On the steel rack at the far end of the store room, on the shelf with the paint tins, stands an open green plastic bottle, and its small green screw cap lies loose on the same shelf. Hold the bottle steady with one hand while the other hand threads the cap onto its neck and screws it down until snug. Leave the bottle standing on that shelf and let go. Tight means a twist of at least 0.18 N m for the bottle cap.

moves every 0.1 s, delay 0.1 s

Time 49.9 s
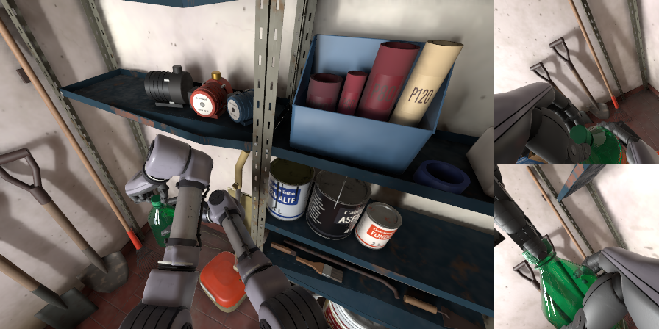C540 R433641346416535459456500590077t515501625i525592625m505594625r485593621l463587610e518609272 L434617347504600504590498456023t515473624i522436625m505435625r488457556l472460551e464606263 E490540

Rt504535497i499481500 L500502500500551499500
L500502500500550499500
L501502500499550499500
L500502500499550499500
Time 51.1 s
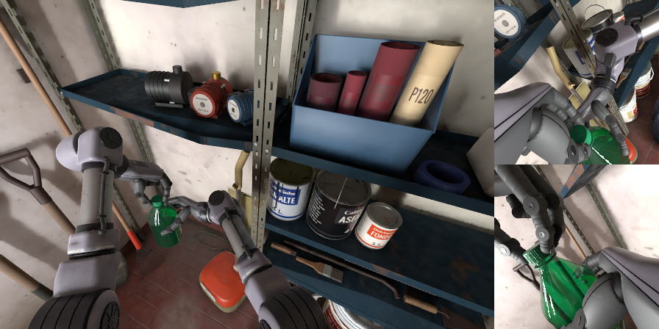C540 R433641346416535459456499590077t516501625i525592625m505594625r485593621l463587610e518609271 L435617347500600491416495447023t515473624i522436625m505435625r488457556l472460551e436590268 E490540

L500502499500513499500t502477493i499514496m500509497
L500502499500506500500t501491498i500505499m500503499
Lt500501500i500499500m500499500
hold
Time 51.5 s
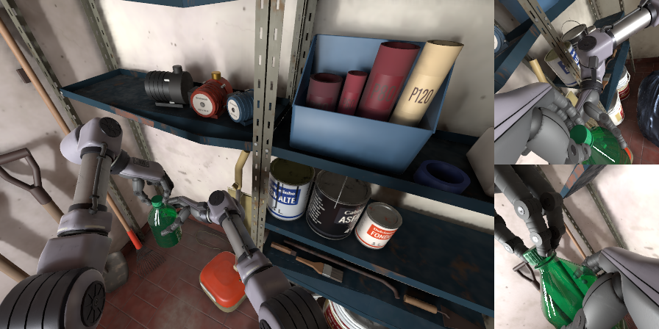C540 R433641346416535459456499590077t515501625i525592625m505594625r485593621l463587610e518609272 L435617347499600491409496458025t515475625i522435626m505435625r488457556l472460551e435582269 E490540

Li500499500m500499500
R500500500500500499500 Lt500500499i500499500m500499500
Lt500502500i500497500m500497500
Lt500505500i501494500m500493500r500501502l500501502
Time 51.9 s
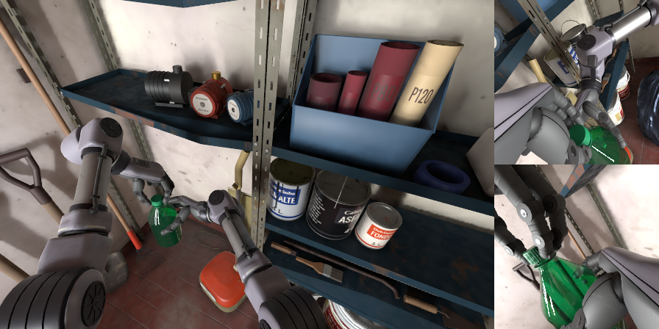C540 R433641347416536459456499590077t516501625i525592625m505594625r485593621l463587610e518609271 L435618347499600491409496458029t515477624i522433626m505433625r488457556l472460551e435583269 E490540

Rt501535497i499481500r500493500 Lr500501505l500501504
Lt500502500m500497500r500501506l501502505
L500499500500499500500r500501505l500502505
L500499500500493500500t500499500r500501505l500501504
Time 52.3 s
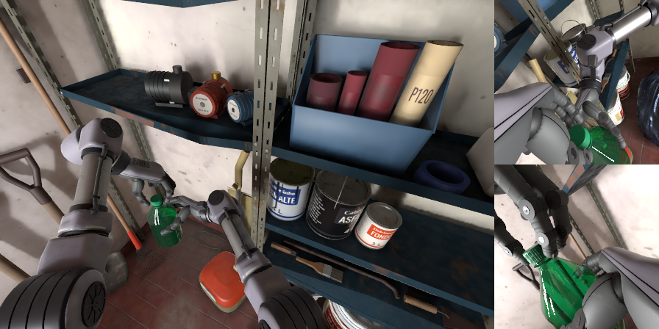C540 R433641346416536459456500590077t516501625i525592625m505594625r485593621l463587610e518609271 L435618347499600491410496457038t515480624i523428626m505427625r488459562l473462556e435583269 E490540

L500498500500485500500r500501504l500500503
L500499500500473500500t500499500
L500500500501464500500l500500501
L500501500501456501500r500500501
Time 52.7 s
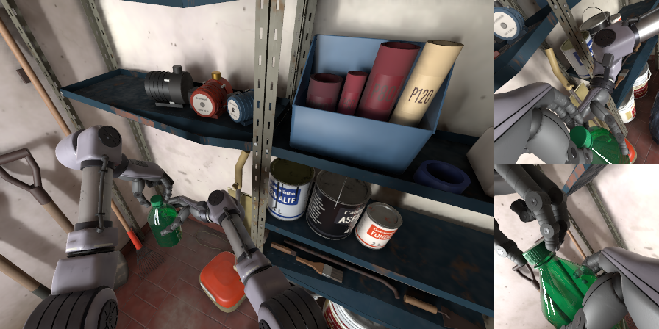C540 R433641346416536459456500590077t516501625i525592625m505594625r485593621l463587610e518609271 L435617347502600492432496427037t515479624i523428626m505427625r489460565l473462559e438600266 E490540

Ri499481500 L500501500500450501500
Ri499481500 L500500501501445501500
Rt501535497i499481500 L500500501501444501500
Ri499481500 L500500500501444501500
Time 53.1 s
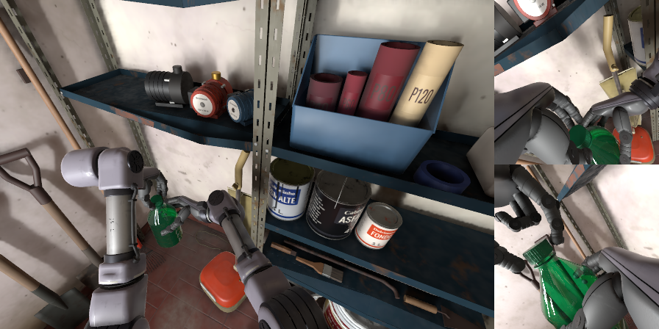C540 R433641346416536459456500590077t516501625i525592625m505594625r485593621l463587610e518609272 L435617347507600496503496400037t515479624i523428626m505427625r489460566l473463559e450613262 E490540

Ri499481500 L500500500501445502500
Ri499481500 L501500500500445502500
Ri500481500 L501500501500448502500
Ri500481500 L500499501500456502500t500497500i500502500m500503500
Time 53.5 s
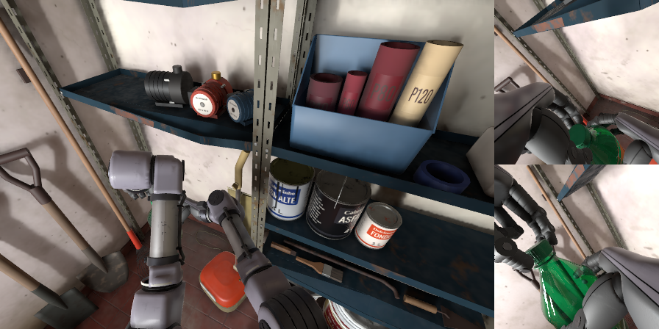C540 R433641346416536459456500590077t516501624i525592625m505594625r485593621l463587610e518609271 L434617347506600503574497433037t515479624i523428626m505427625r489460566l473463559e463611262 E490540

Ri500481500 L500499501500470502500t500494499i500504499m500502499r500500499
Ri500481500 L500500500500483502500t500499500i500502500m500501500r500501500
Ri500481500 L500500500500493501500t500497500i500504500m500503500
Ri500481500 Lt500497500i500504500m500503501r500500501
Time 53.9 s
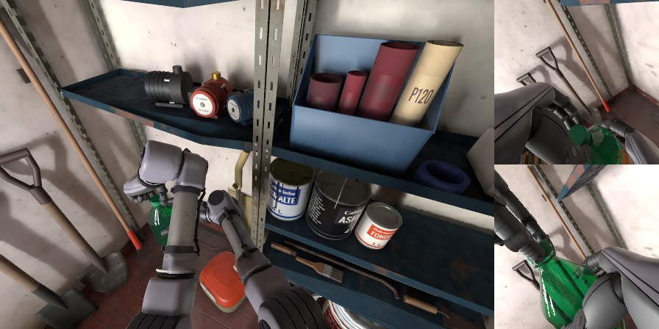C540 R433641346416536459456500590077t516501624i525592625m505594625r485593621l463587610e518609271 L434617347503600505591499458031t515476624i522431625m505430625r489460566l473463559e465606263 E490540

Ri500481500 L500500500t500496500i500505500m500504500
Rt501535497i500481500 Lt500501500i500505500m500504500
Ri500481500 Lt500496499i500502499m500502499
Ri500482500 Lt501485496i499507498m500506498r500500497l500500498
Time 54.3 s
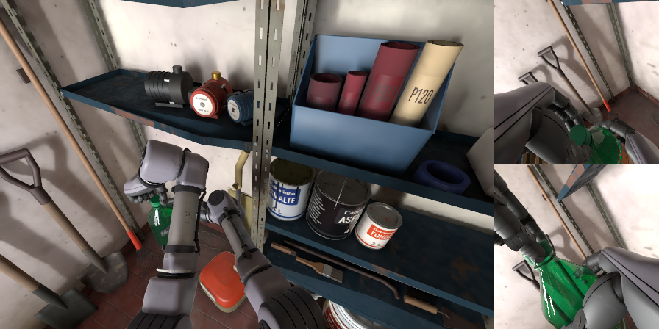C540 R433641346416536459456500590077t515501624i525591625m505594625r485593621l463587610e518609271 L434617347503600505591499458027t515476624i522435626m505433625r489460567l473463559e465606263 E490540

Ri500482500 Lt502473492i499510496m500510496
Ri500482500 Lt503471490i499513496m500512495r500500497l500500497
Ri500482500 Li499514495m500513495r500500497
Ri500482500 Li499514496r500500497l500500498
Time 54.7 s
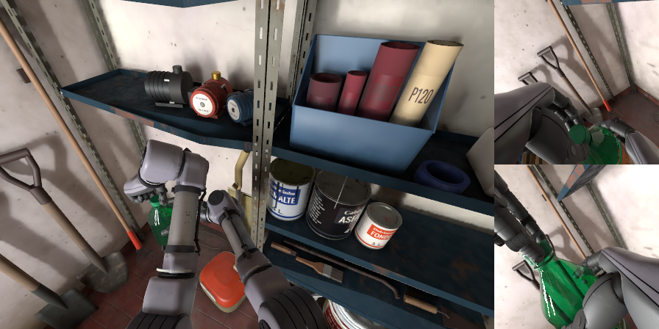C540 R433641346416536459456500590077t515501624i525592625m505594625r485593621l463587610e518609271 L434617347503600505591499458023t514472624i522435625m505433625r489460563l473463556e465606263 E490540

Ri500481500 Lr500500497l500500498
Rt502535497i500481500 Lr500500497l500500498
Ri500481500
Ri500482500 Lr500499497l500499498
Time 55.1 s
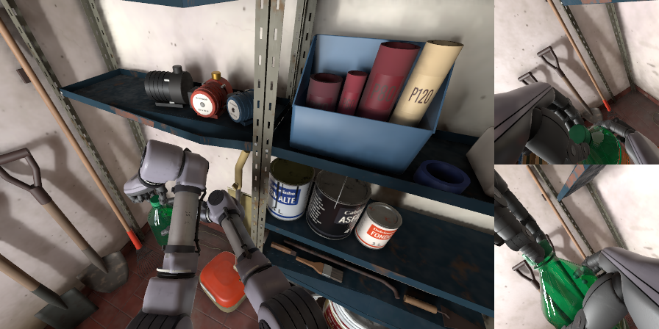C540 R433641346416536459456500590077t515501624i525592625m505594625r485593621l463587610e518609271 L434617347503600505591499458023t514472624i522435625m505433625r489460559l473463554e465606263 E490540

Ri500482501m499489500 L501500501
Ri500481501m499489500
Rt502535497i500481500 Lr500499499l500499498
Ri500481500m499488499
Ri500481500m499488499
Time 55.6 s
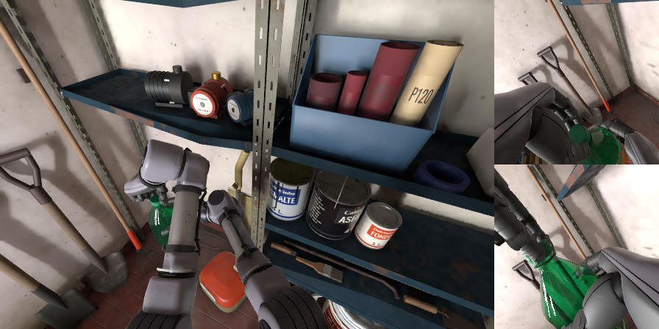C540 R433641346416536459456500590077t515502624i525592625m505594625r485593621l463587610e518609272 L435617347503600505591499458023t514472624i522435625m505433625r488458557l473461551e465606263 E490540

Ri500481500m499488499 L500500500500501500500t504473490r500499499l500499499
Ri500481500m499489499 L500500500500506500500
Ri500481500m499489499 L500500500499512500500
Rt502535497i500481500m499489499 L500500500499523499500
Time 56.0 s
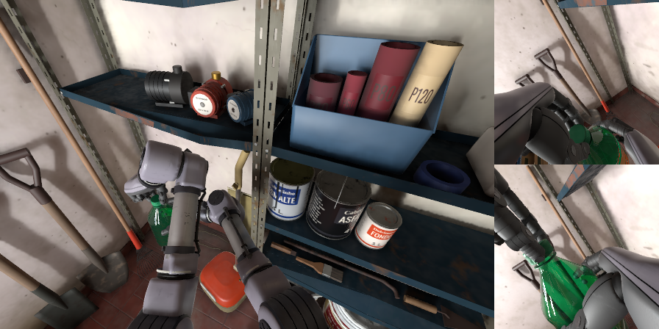C540 R433641346416536459456500590077t515501624i525592625m505594625r485593621l463587610e518609272 L435617347503600504587499450023t515472624i522434625m505433625r488457556l472460550e465608263 E490540

Ri500481500 L500500500500533499500
Ri500481500 L500501500500539499500
Ri500481500 L500500500499542499500
R500499500i500481500 L500500500499543499500
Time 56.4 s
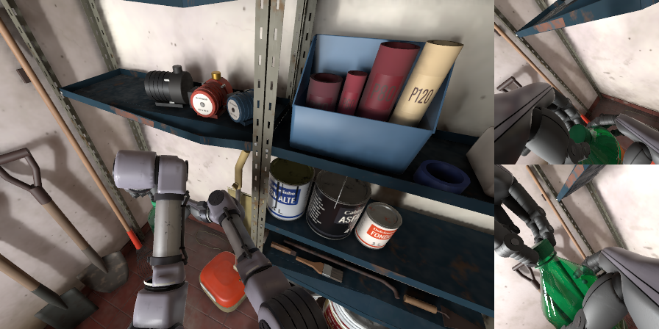C540 R433641346416536459456500590077t516501624i525592625m505594625r485593621l463587610e518609272 L435617347506600500548497413023t515472624i522434625m505434625r488457556l472460550e460613261 E490540

Ri500481500 L500500500500544499500
Ri500481500 L500500500500543499500
Ri500481500 L500500500499544499500
Ri500481500 L499500501499543499500
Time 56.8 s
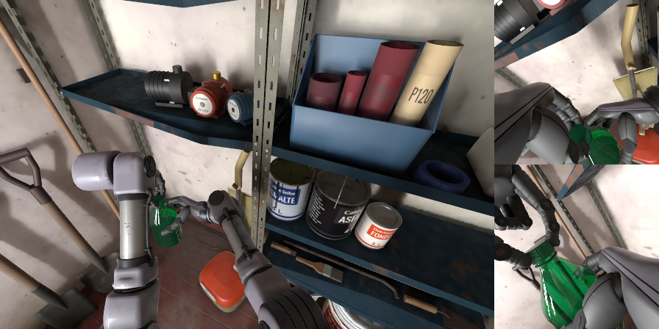C540 R433641346416536459456500590077t516502624i525592625m505594625r485593621l463587610e518609271 L435617347505600496486496401023t516472624i522434625m505434625r488457556l472460550e448612262 E490540

Ri500481500 L499500500499543498500
Ri500481501m499488500 L500500500499543498500
Ri500481501m499488500 L500501500499543498500
Ri500481501m499489500 L500500500500538498500t499474491i499515495
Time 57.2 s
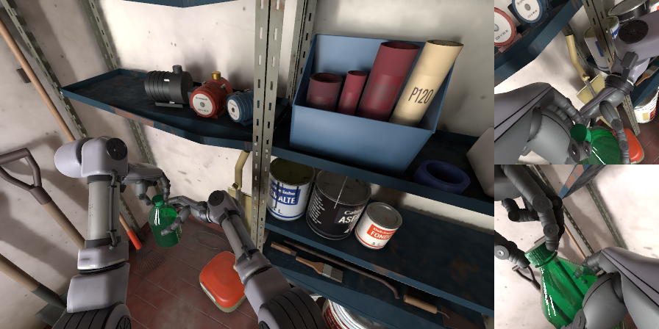C540 R433641346416536460457500590077t515501624i525592626m505594625r485593621l463587610e518610271 L435617347502600492429496429023t519472624i522434625m505435624r488457556l472460550e438599266 E490540

Ri500481500m499488499 L500500499500531499500
R500500499500499500500i500481500m499489499 L500500499500522500500t495474490m500510496
Ri500482500m499489499 L500500499500512500500
Ri500482500
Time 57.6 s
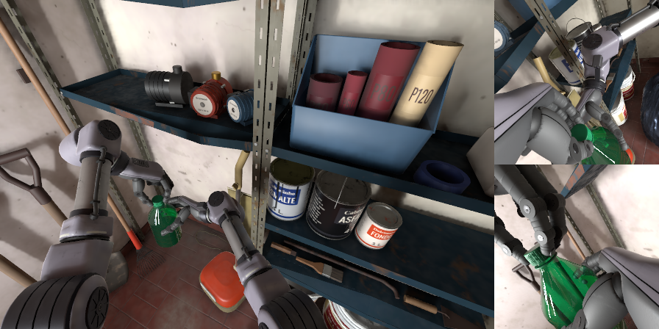C540 R433641347415536460457499590077t516501624i525592625m505594625r485593621l463587610e518610271 L435617347500600492410497456022t520472624i522435625m505435625r488457556l472460550e435585269 E490540

Ri500481500r500492501
Ri500481500r500492501 Lt494475491
Ri500481500r500493501
Ri500482500r500494500 L500500499499501500500t494472489i499516495m500513495
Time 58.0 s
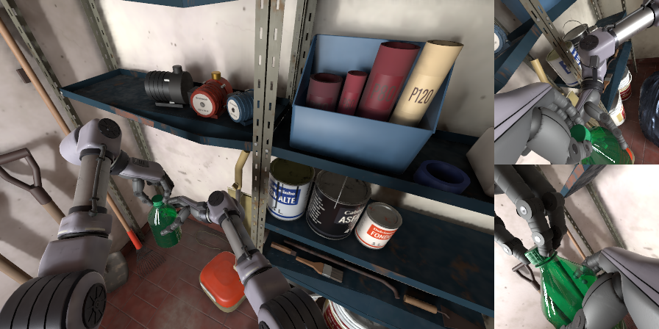C540 R433641347416536460457499590077t516501624i525592625m505594625r485592622l463587610e518609271 L435617347500600492410497456022t519471624i522435625m505434625r488457556l472460550e435584269 E490540

R501499498i500481500r500494500 L501500498499503500500t495469487i499517494m500515494
R501499496i500481500r500494500 L501500497500505500500i499517494
R501500494500498500500t500535497i500481500 L501500495500507500500
R501500493i500481500 L501501494500508500500
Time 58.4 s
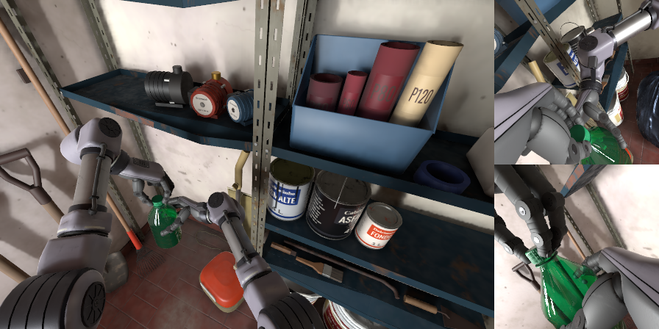C540 R433641345416536460457500590077t517501624i525592625m505594625r485592622l463587610e517612269 L435617346500600491408496461022t518471624i522435625m505434625r488457556l472460550e435583269 E490540

R501499495i500481500 L501500495500507500500t495469487
R501500495i500481501m499489500 L501501495500506500500
Ri500481501m499489500
Rt499535497i500481500 L500500498
